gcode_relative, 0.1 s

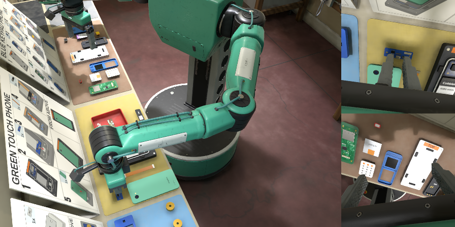R 437 -246 946, 0 0 -100, 0 -100 0, 110. L 764 238 837, -1 0 -100, -52 -86 0, 16. Base. Camera 1032 636 1680, -52 -40 -75, -61 79 1

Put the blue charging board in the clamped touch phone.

T1 G91 G1 X0.0 Y0.3 Z0.1
T2 G91 G1 X0.0 Y-0.2 Z-6.0
